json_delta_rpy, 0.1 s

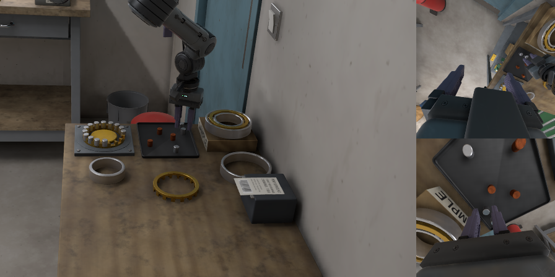R 460 -263 890, 0 0 -100, -79 61 0, 28. L 462 -30 1123, 0 0 -100, 0 -100 0, 94. Base. Camera -242 -1711 1726, 42 77 -48, 90 -43 10

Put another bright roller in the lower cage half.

{"right": {"position": {"x": 0.1, "y": 0.0, "z": -6.0}, "grip": 0.14}}
